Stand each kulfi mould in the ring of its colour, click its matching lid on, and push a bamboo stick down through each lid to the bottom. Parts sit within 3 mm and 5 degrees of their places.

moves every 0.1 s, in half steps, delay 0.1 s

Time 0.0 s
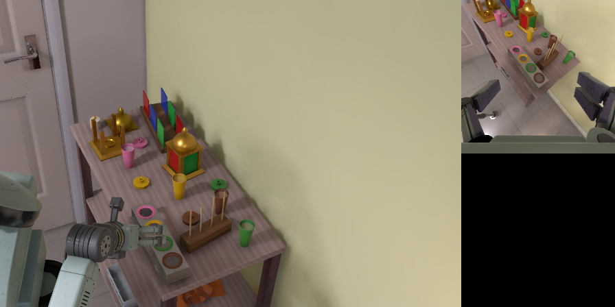C540 R459752468527565571596480481120e423761351

hold
B500501501
B499504502
B499509505
B498513507
B497517510
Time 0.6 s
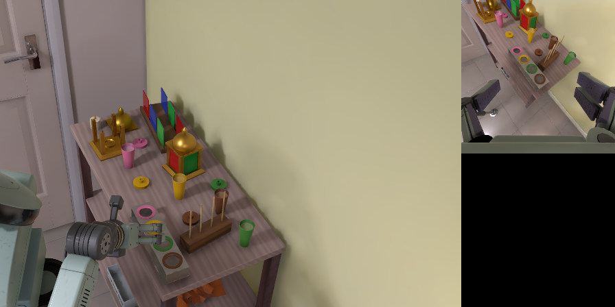C540 R458752471527565572596481482120e423762355

B497521512
B497524513
B496528515
B495531517
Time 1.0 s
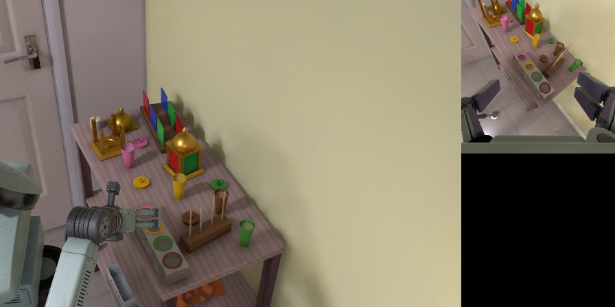C540 R454752485524565572597481485120e423761368

B494534520
B494537521
B494540522
B494540522
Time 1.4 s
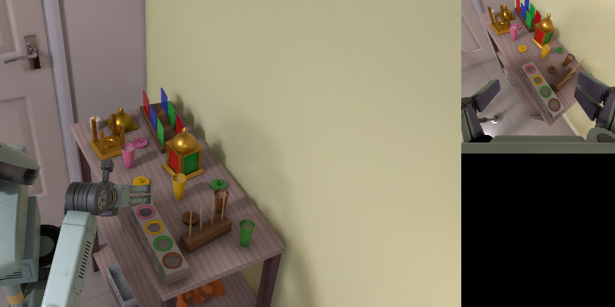C540 R445752505520565574598481491120e422761388

B493541523
B493543524
B493544525
B492544525
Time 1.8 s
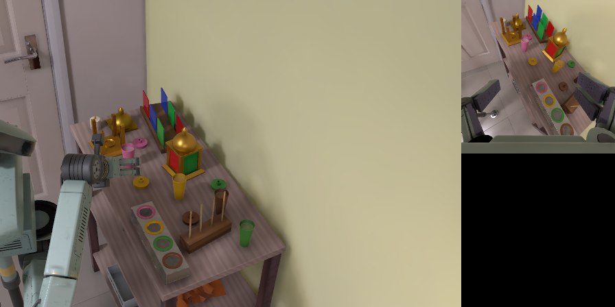C540 R434752529514565575598480498120e419761411

B492544525
B493542524
B494542523
B494541523
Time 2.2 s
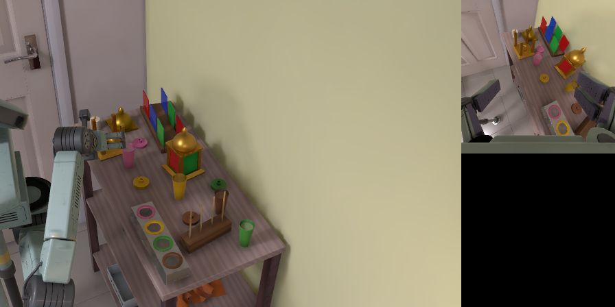C540 R421752554509565576598481505120e415761434

B494538522
B494535520
B494533519
B495531517
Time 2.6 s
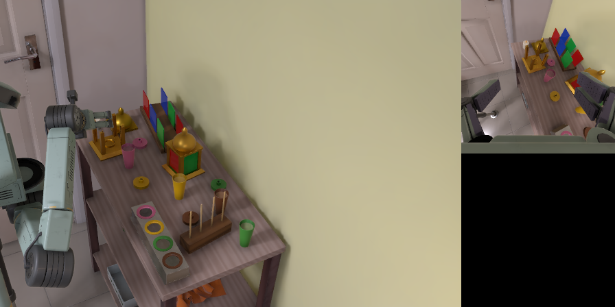C540 R408752574504565576597481512120e409761453

B496528515
B497524513
B497520512
B497516509
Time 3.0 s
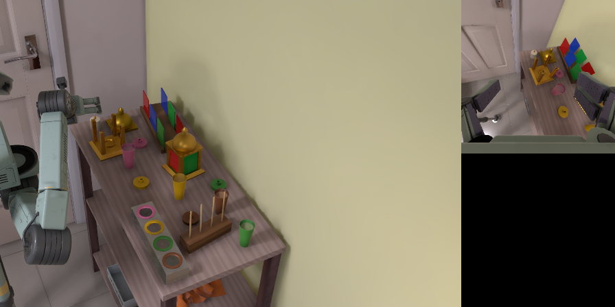C540 R398752587500565576597480516120e405761466

B498512507
B499508505
B500504502
hold
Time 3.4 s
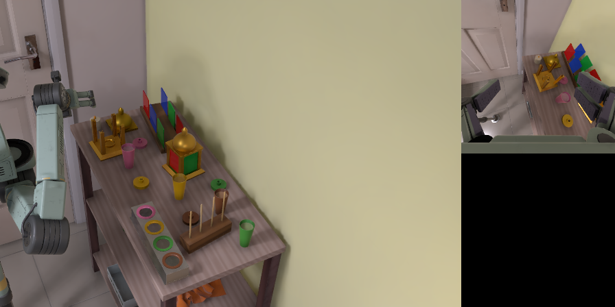C540 R393752593499565576596480518120e404761470

hold
hold
hold
hold
E490499
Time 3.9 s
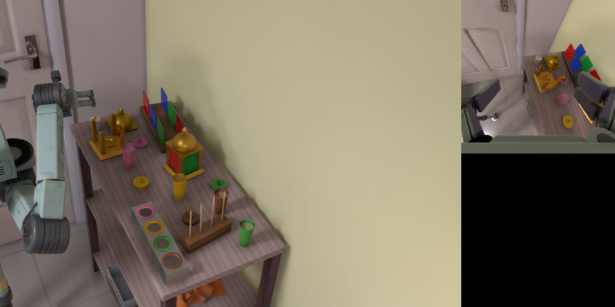C540 R393752593499565576596481518120e404761470

E468495
E438490
E406486
E377482
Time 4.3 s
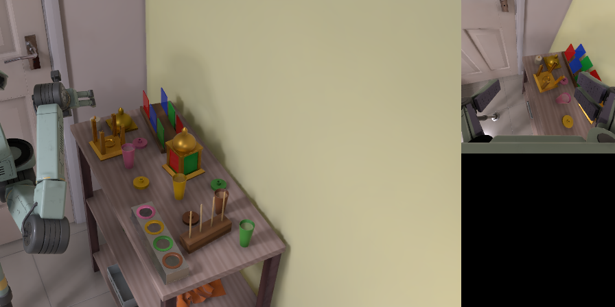C540 R393752593499565576596481518120e404761470

E358479
E348477
E351477
E362479
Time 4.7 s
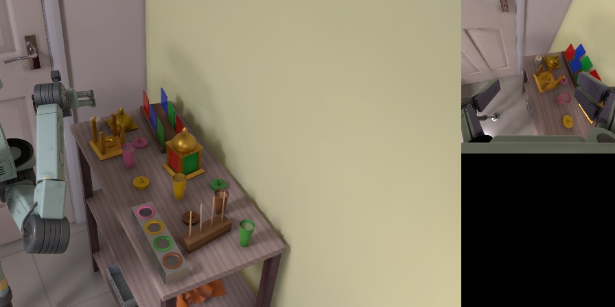C540 R393752593499565576596481518120e404761470

E385482
E414487
E449492
hold
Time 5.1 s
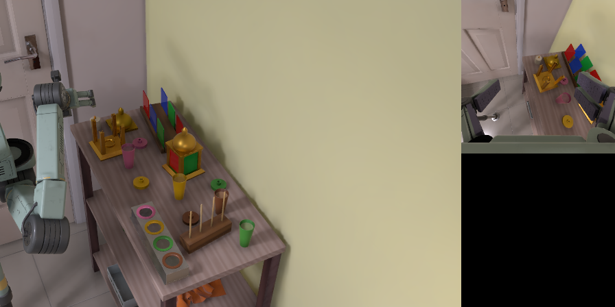C540 R393752593499565576596481518120e404761470

hold
hold
hold
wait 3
Re525512512
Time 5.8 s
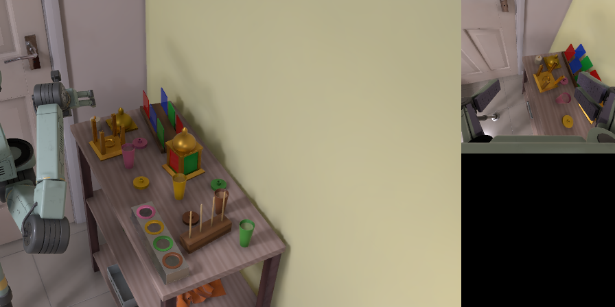C540 R393752593499565576596481518120e404761470

Re548522524
Re558526533
Re557526535
R502502500500500500460e551524536
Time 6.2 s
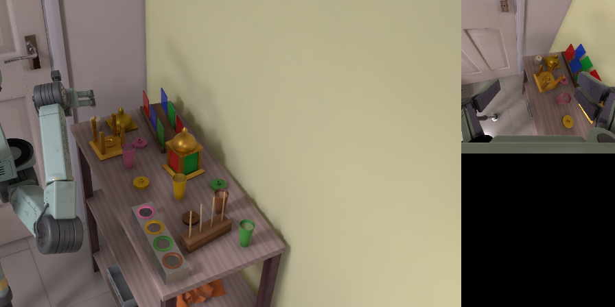C540 R393752593499565576596481518120e415767476

R512510505498502500460e534518523
R523520510498504500460
R537532515494510502460
R549542518488520503460
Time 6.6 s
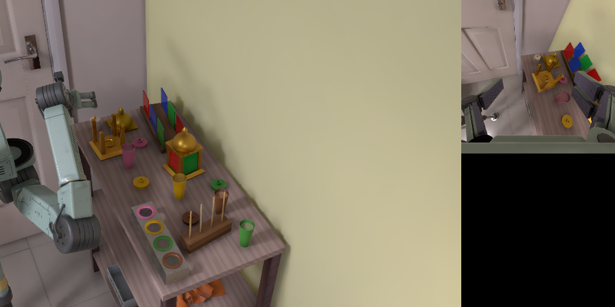C540 R397755594500565576597481516105e419770479

R551546518484526505460
R547544516481528507468
R547542516481530507500e495456514
R547540516481530507500e500456520
